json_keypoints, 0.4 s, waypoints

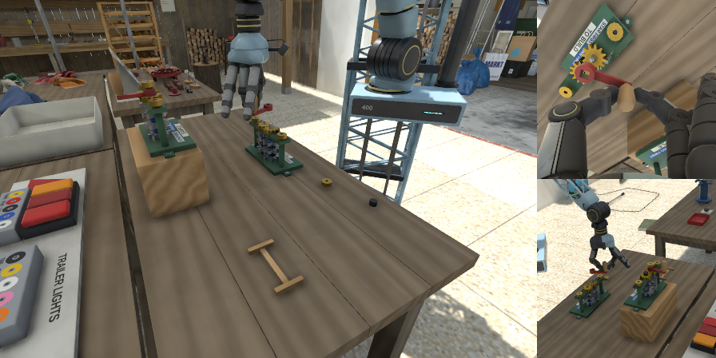R 474 -357 220, 0 0 -100, 100 2 0, 15, tips 0 -21 175, 30 108 171, 0 18 177, -30 108 170. Base. Camera 1179 -36 436, -79 -31 -52, -36 93 -2
{"arm": {"points": [473.4, -357.1, 339.8, 455.9, -357.5, 219.8, 491.4, -356.9, 219.9], "thumb": [0.0, -20.8, 175.2], "index": [30.3, 107.6, 170.6], "middle": [0.0, 18.0, 177.4], "ring": [-30.3, 107.8, 170.4]}, "base": [0.0, 0.0, 0.000]}

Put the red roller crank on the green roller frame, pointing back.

{"arm": {"points": [460.8, -367.9, 335.9, 451.1, -365.1, 215.9, 471.3, -370.8, 215.9], "thumb": [0.0, 1.0, 165.6], "index": [30.3, 107.8, 170.5], "middle": [0.0, -15.7, 160.2], "ring": [-30.3, 108.1, 170.5]}}
